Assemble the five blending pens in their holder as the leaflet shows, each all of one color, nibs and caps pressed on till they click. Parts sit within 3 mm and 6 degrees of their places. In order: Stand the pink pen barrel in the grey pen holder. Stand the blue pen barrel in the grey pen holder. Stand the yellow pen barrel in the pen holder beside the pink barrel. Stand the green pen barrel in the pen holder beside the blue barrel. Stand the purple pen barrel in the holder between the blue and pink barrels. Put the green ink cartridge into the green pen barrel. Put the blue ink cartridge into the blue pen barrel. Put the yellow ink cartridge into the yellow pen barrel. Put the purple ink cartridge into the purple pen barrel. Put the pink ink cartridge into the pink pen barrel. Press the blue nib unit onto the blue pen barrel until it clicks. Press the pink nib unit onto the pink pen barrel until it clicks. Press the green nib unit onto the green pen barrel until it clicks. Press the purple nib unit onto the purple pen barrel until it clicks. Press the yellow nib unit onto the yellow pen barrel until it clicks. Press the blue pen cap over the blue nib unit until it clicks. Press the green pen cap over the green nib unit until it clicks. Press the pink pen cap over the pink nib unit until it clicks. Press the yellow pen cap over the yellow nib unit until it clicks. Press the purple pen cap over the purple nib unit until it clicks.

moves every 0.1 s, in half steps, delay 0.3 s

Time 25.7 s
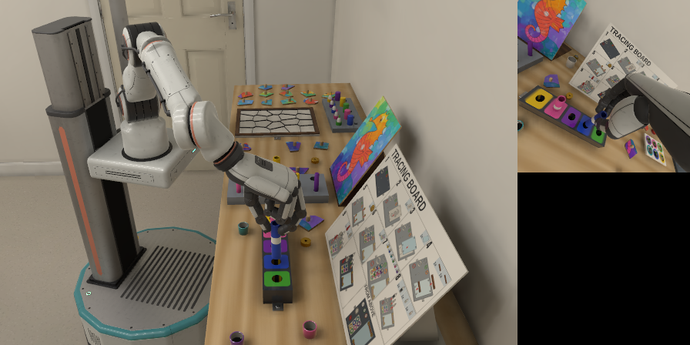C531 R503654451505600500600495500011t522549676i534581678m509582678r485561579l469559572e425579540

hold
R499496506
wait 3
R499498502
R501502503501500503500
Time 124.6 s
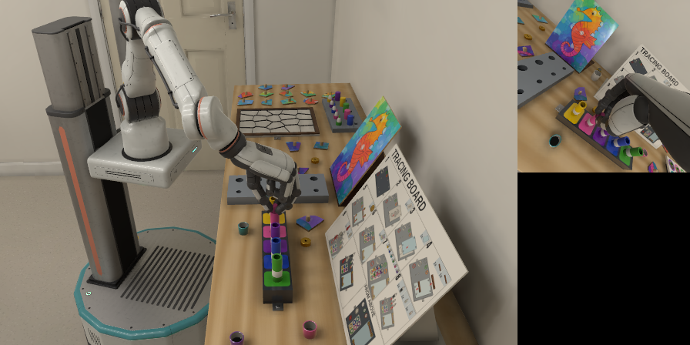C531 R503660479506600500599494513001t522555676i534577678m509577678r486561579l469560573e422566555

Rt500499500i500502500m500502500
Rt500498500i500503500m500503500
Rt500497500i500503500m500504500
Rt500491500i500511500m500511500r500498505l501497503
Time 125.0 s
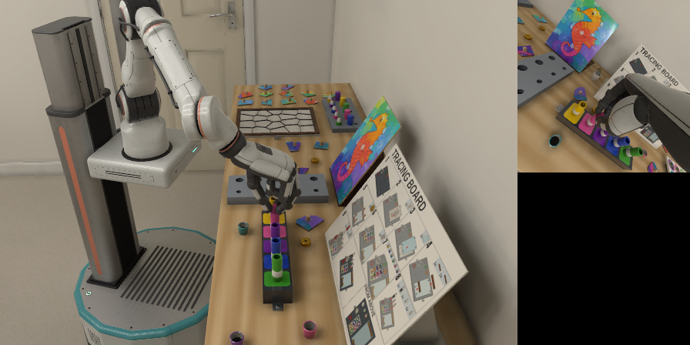C531 R503660479506600500599494513004t521553676i534578678m509578678r486561579l469560573e422566555

Rt500490500i500512500m500515500l500498504
Ri500509500m500510500r500497510l501497508
Rm500503500l500499505
Rr500500505
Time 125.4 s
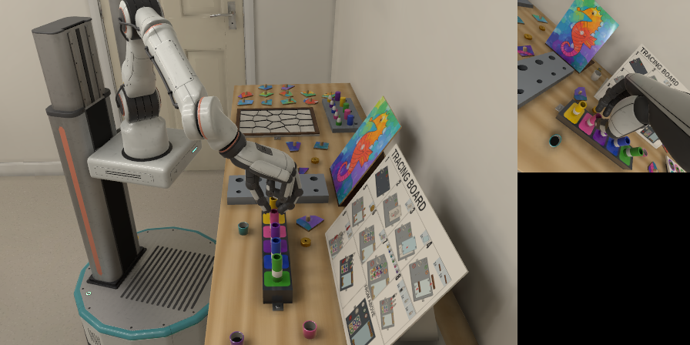C531 R503661479506600500599494513018t521547676i534586678m509586678r486560582l469558574e422566555

Rr500500503l501500502
R499496502m500499500r500500503l501500502
R499492502l501500502
R499484509r500499502l500500502
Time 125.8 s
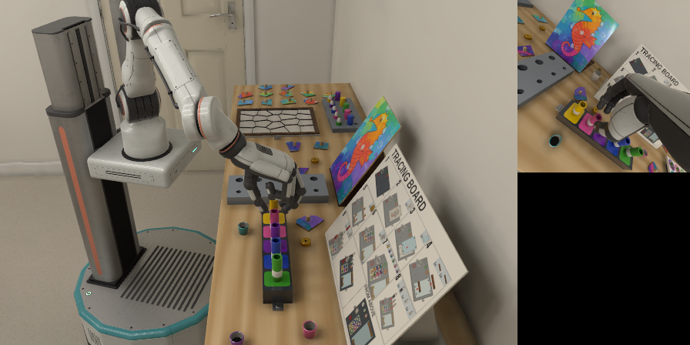C531 R503661479506600500599494513029t521542676i534592678m509592678r486558590l469556580e422566555

R503476518l500500502
R511476542
R523482573499498502500
R532486596499496502500
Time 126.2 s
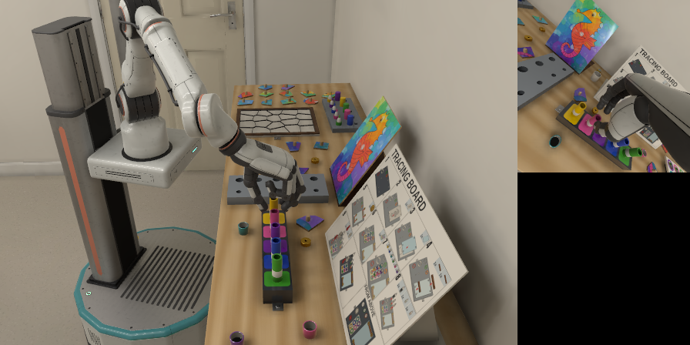C531 R504658480506600500599494513029t521541676i534592678m509592678r486557593l470556583e421565556

R535490607500492500500l501499501
R534496608501490498500
R532498607501488498500
R533498606502486501500
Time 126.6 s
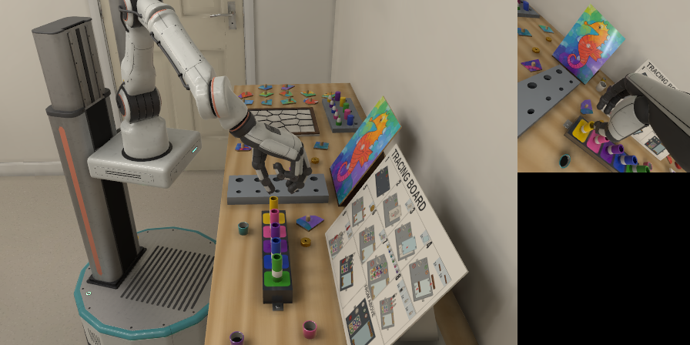C531 R508655493505600500599495515029t521541676i534592678m509592678r486557594l469556584e420560565

R535498607502484501500
R533498606503484499500
R533498606503484499500
R533498606503482499500
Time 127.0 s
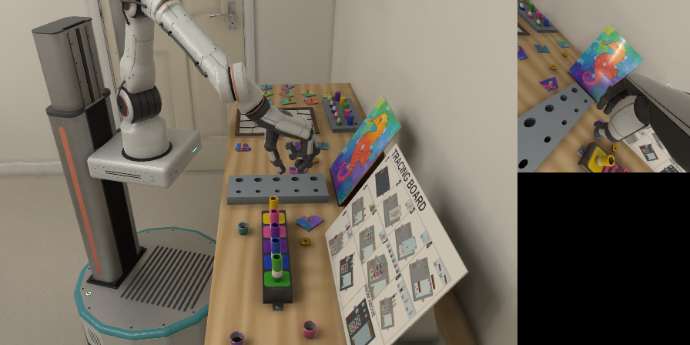C531 R517655519505600500597495525029t521541676i534592678m509592678r486557594l470555585e418556576

R533498606503482499500
R533498606501480498500
R536498605501480498500
R535498607503480499500
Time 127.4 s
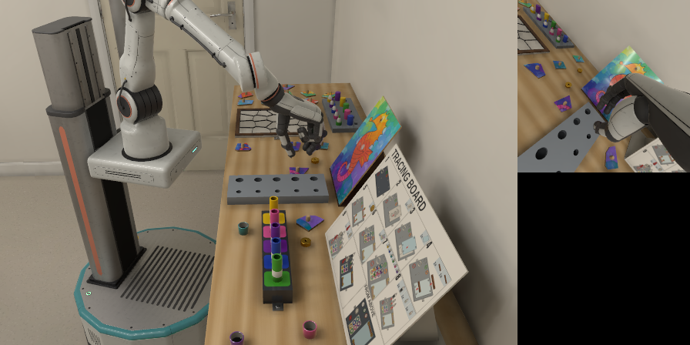C531 R524655542504600501593495537029t521541676i534592678m509592678r486557594l470555585e417555583

R533498606503480499500
R533498606503480499500
R534498604503480499500
R535498607503480499500
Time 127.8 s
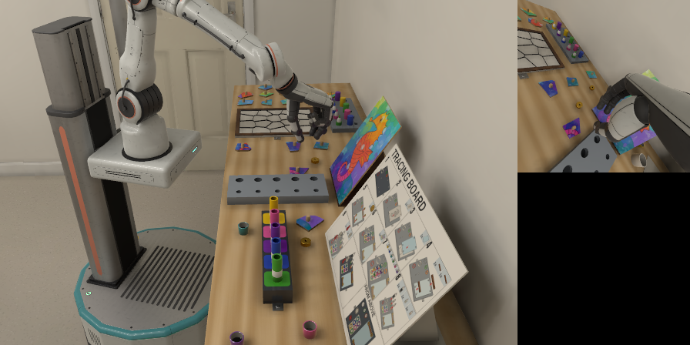C531 R532655565504600502586496550029t521541676i534592678m509592678r486557594l470555585e418554587

R535498607503480499500
R533500606503480499500
R534498604503480499500
R534498604503480499500
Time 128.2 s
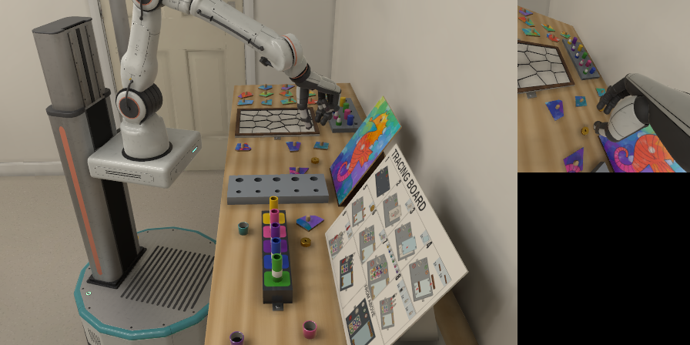C531 R539655588503600502578496563029t521541676i534592678m509592678r486557594l470555585e422555590

R533498606503482499500
R533498606502484497500
R534498604502484497500
R534498604503484499500
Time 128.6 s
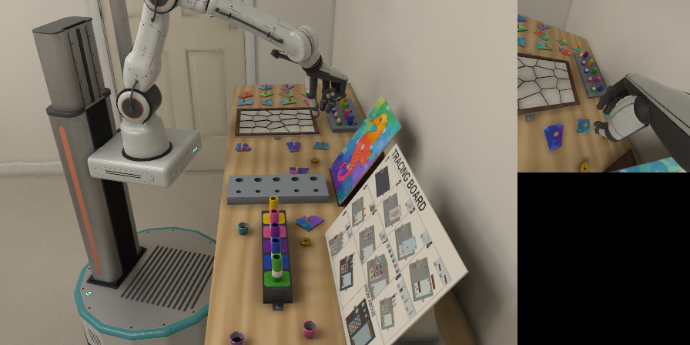C531 R547655610501600503568497573029t521541676i534592678m509592678r486557594l470555585e430557593

R534500604503484499500
R534504604504486498500
R534506604504488498500
R534510604501490498500
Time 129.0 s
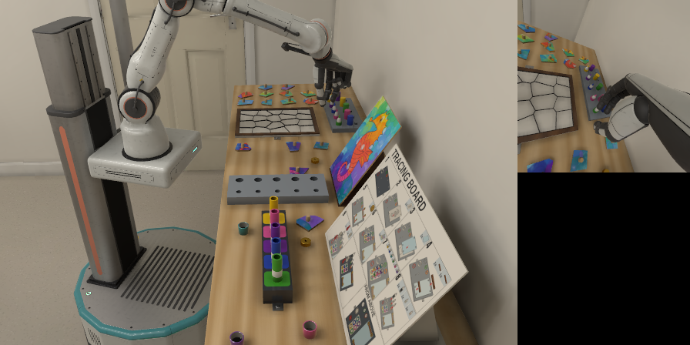C531 R555655633501600503558497581029t521541676i534592678m509592678r486557594l470555585e439561598

R532516603501492498500
R531526595
R527534578
R518536554
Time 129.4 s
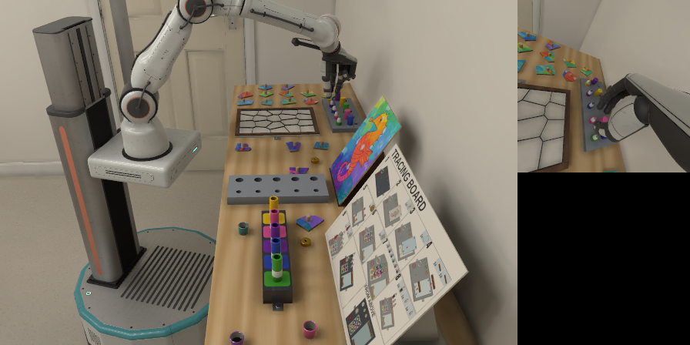C531 R562657656500600503551498586029t521541676i534592678m509592678r486557594l470555585e449567606

R508530524
R503518507
R500510500
R500504500
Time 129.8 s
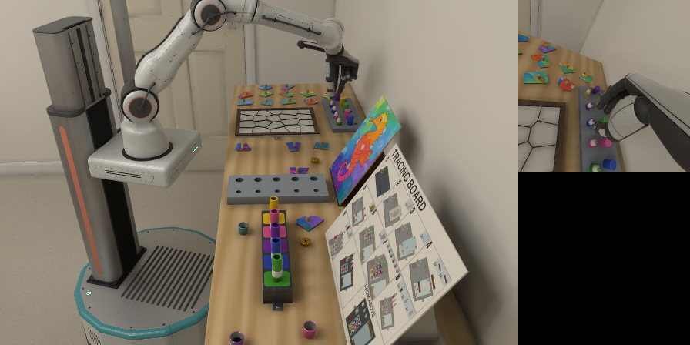C531 R567665671500600503550497587029t521541676i534592678m509592678r486557594l470555585e457575613

hold
hold
hold
hold
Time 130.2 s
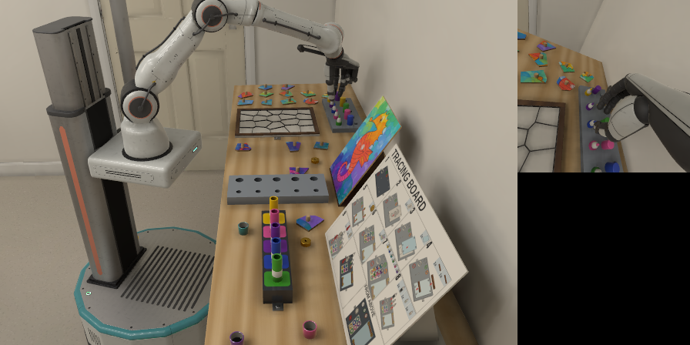C531 R568667672501600504550496587029t521541676i534592678m509592678r486557594l470555585e458576614

hold
R498496496
hold
hold
R497498498
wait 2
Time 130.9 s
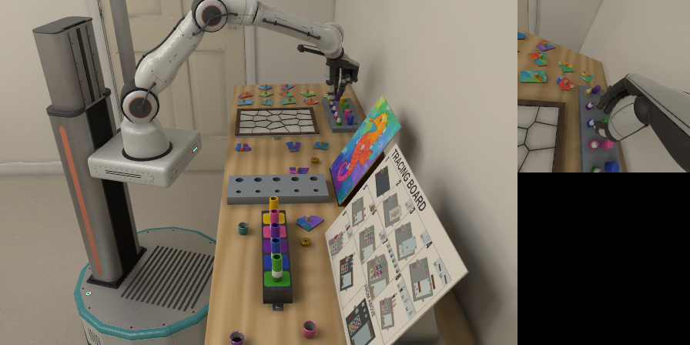C531 R568667672501600504550496587029t521541676i534592678m509592678r486557594l470555585e458576613

R497510493
R496522491
R495536492
R496540495
R498536496
R499528497
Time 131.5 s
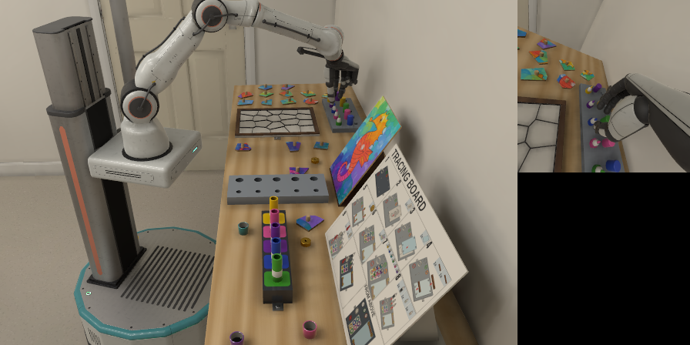C531 R567670671501600504550496587029t521541676i534592678m509592678r486557594l470555585e459576613

R498516499
R497508498
R498502499
R498500499
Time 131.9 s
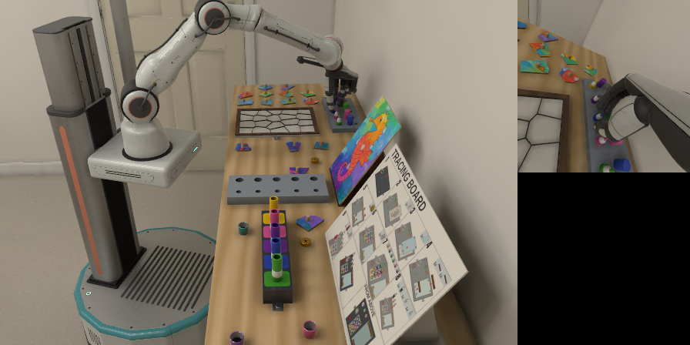C531 R567678670501600504550496587029t521541676i534592678m509592678r486557594l470555585e461578613

hold
hold
hold
Rt500502500i500497500m500498500
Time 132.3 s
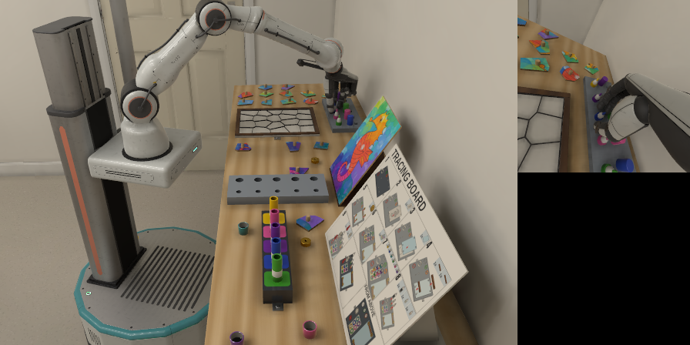C531 R567679670501600504550496587029t521541676i534592678m509592678r486557594l470555585e461578614

Rt500505500i500495500m500496500
Ri500495500m500496500
R497498501t500504500i499495500m500496500
Rt500504500i499495500m500496500
Ri500495500m500496500
Rt500504500i500495500m500496500
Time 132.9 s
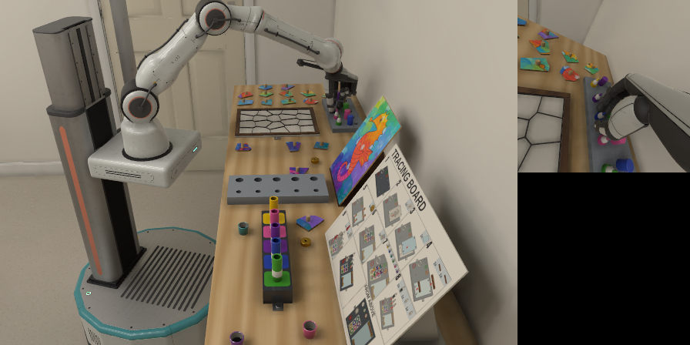C531 R567679670501600504550496587021t521545676i534587678m509588678r486557594l470555585e461578614

Rt500504500i500495500m500496500
R498496499t500504500i500494500m500496500
Rt500504500i500494500m500499500
Rt500502499i500498499
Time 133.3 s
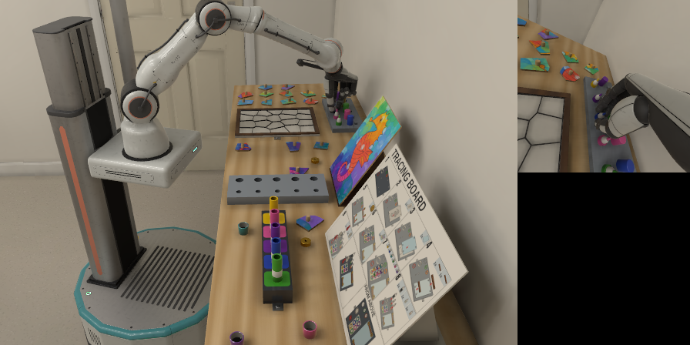C531 R567679670501600504550496587011t522549676i534581678m509583678r486557594l470555585e461578614

Rt500505498i499498498m500497498r500501498l500501498
Rt501507497i499498498m500496498r500500496l501500496
Rt501507498r500500496l501500496
R497496498i499497499r500500496l501501496
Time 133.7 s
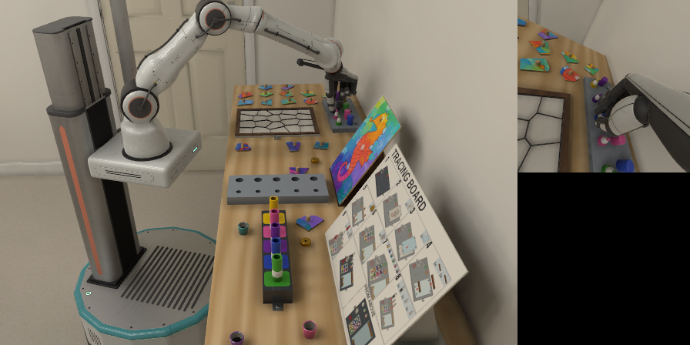C531 R567679670501600504550496587007t521551677i534577679m509582678r486557594l470555585e461578614

R497482498r500500496l501501496
R497464498m500495498r500500496
R495438492r499501496l500500497
R493418481r499501496l500500497
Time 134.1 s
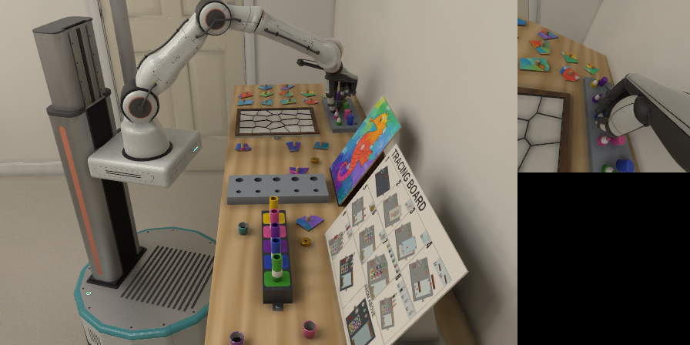C531 R567679670501600504550496587006t522553676i534578678m509582678r486557589l471556581e461578614

R488404459500502500500t501507498i499496499r499501496l500501497
R481406436500504500500t501508498m500494498r500501497l500501497
R474420413502508501500t501509498r500502497
R469440398502510501500m499494497l500501498
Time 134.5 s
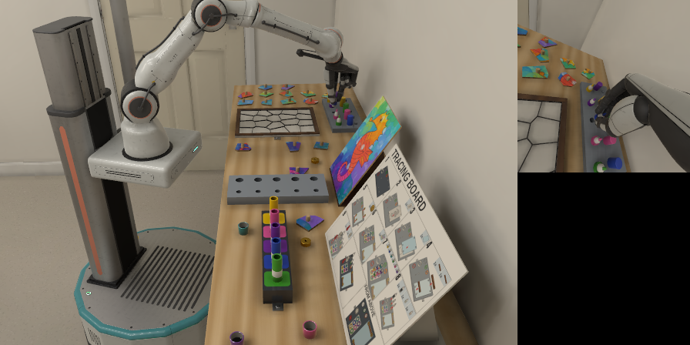C531 R567667669502600504550496586006t522553676i534577678m509582678r486557584l470557576e457574612

R466460389500512500500r499502498
R463470385499514502500
R464482383499516502500
R464490381499516502500r500502499l500501500
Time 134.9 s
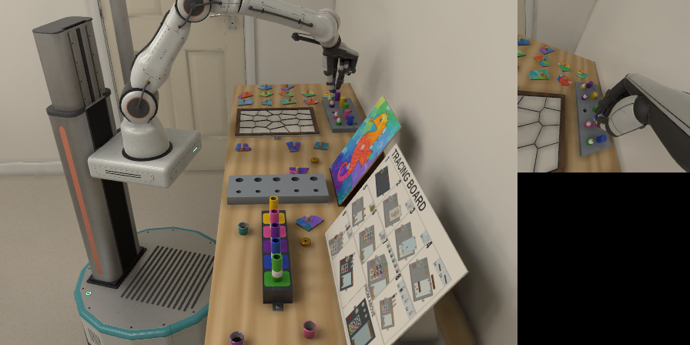C531 R562651652503600505555494584005t522553676i534577678m509582678r486559581l469558573e447565605

R462496380499518502500
R464498381499518502500
R464500381499518502500
R464500381498520499500
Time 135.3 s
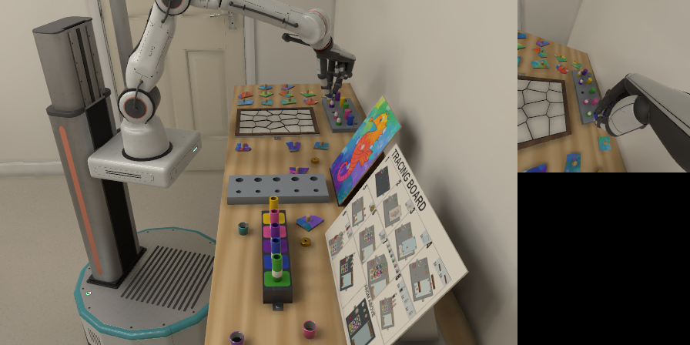C531 R555646627504600505564493577005t522553676i534577678m508581678r486560579l469559572e435559598

R464500381498520499500
R464500381499520502500
R462502380499522502500
R464502383497522501500
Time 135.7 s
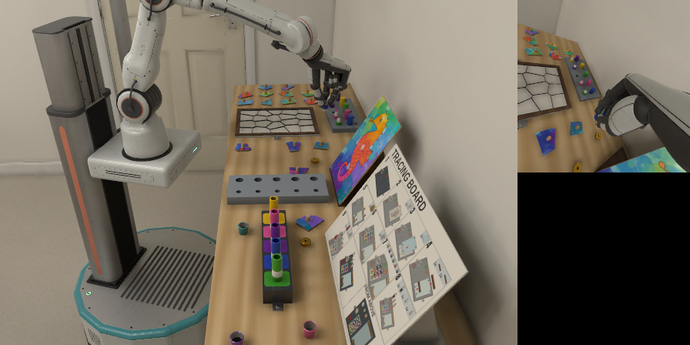C531 R548646602506600505574492567005t522553676i534577678m508581678r486561579l468560572e426556593

R464500381497522501500
R464500381498520499500
R464502381498520499500
R464502381497522501500
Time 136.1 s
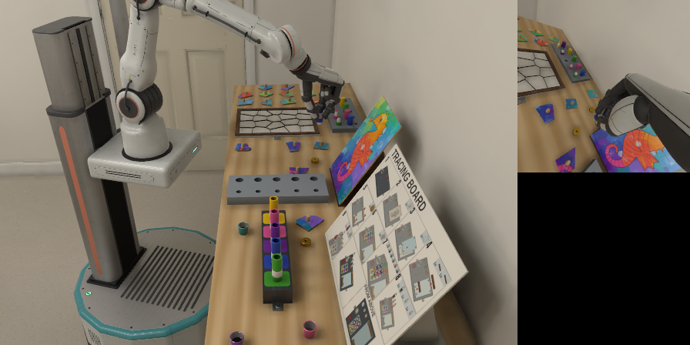C531 R540646577507600505584491554005t522553676i534577678m508581678r486561579l468560572e420554590

R464500381497522501500
R464500381497522501500
R464502381498522499500
R463500382498520499500
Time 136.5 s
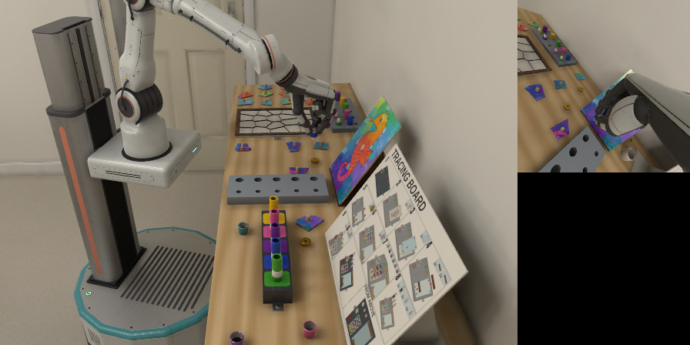C531 R533646552509600504591490540005t522553676i534577678m508581678r486561579l468560572e417554586

R464502381497520501500
R464500381497518501500
R466500384498518499500
R466500384498518499500
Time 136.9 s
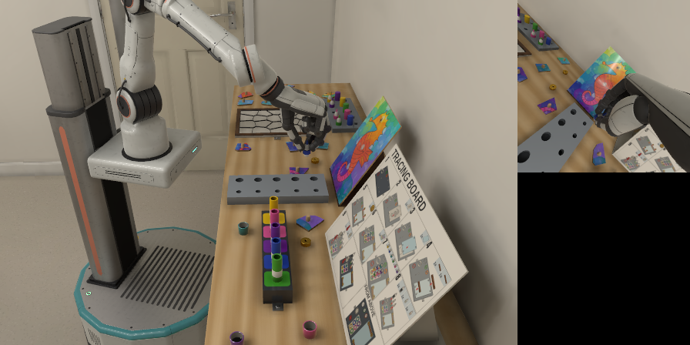C531 R525646526510599502596489526005t522553676i534577678m508581678r486561579l468560572e418555580

R464502383497516501500
R464502383497514501500
R465502386498514499500
R465504386497512498500
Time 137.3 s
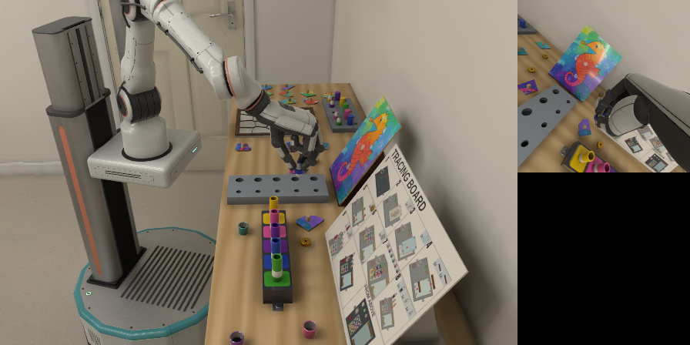C531 R518646501511599501599489513005t522553676i534577678m508581678r486561579l468560572e420558571

R464508383496508500500
R467510390497506501500
R472516402
R477518424
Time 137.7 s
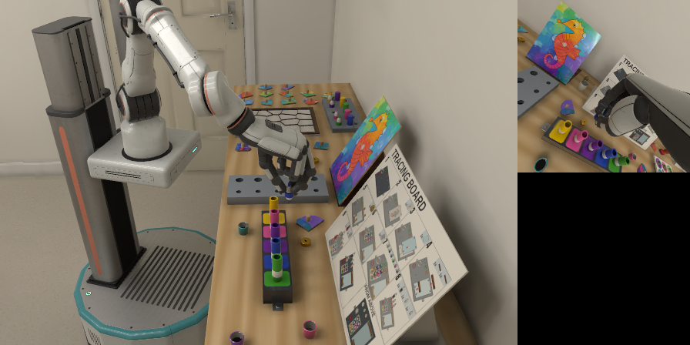C531 R511647475512599500599488503005t522553676i534577678m508581678r486561579l468560572e421564558

R485518453
R492514479
R497508493
R498504499
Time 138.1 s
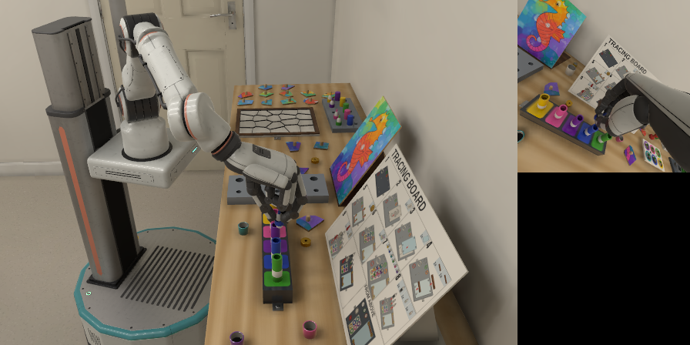C531 R504650454511599499599489501005t522553676i534577678m508581678r486561579l468560572e423575543

hold
R499498502
hold
hold
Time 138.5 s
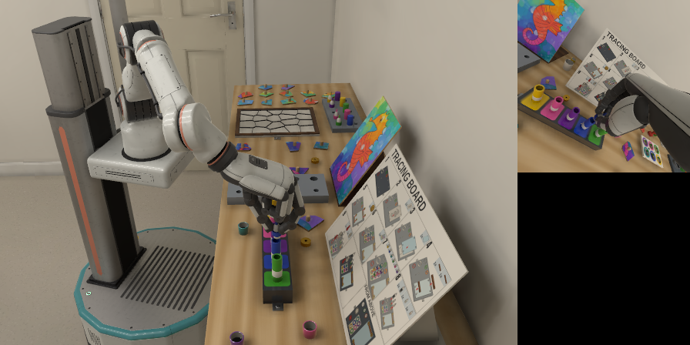C531 R503653451511599499599489501005t522553676i534577678m508581678r486561579l468560572e423578540

hold
Rt500508497
R500498504
R500498507
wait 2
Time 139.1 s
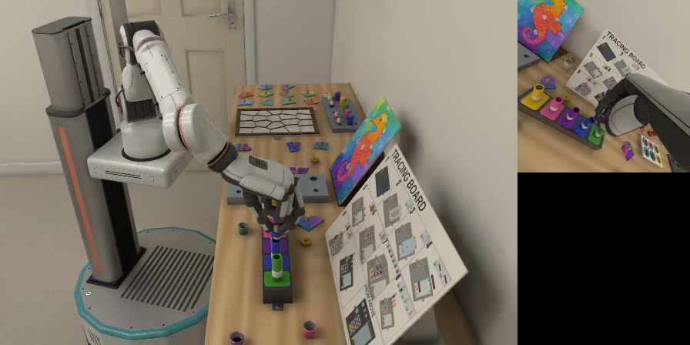C531 R503653450511599498599489501005t522553676i534577678m508581678r486561579l468560572e423578540

hold
R497500508496500500500
R497502512493500500500
R497502512493500500500
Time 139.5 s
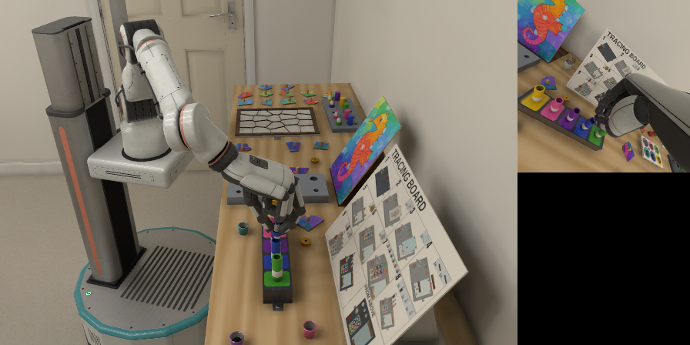C531 R504653451511599498599489501005t521553676i534577678m508581678r486561579l468560572e423577541

R497502508494500501500
R498506503
R499508502
R499514502
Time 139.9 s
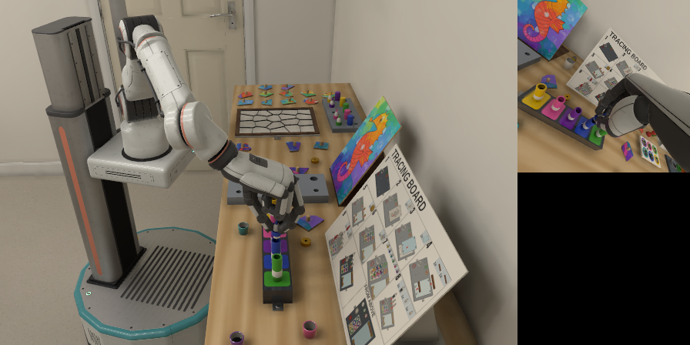C531 R503654452511599495599489501005t521553676i534577678m508581678r486561579l468560572e423575543

R498514503
R496516502
R496516502
R496520502
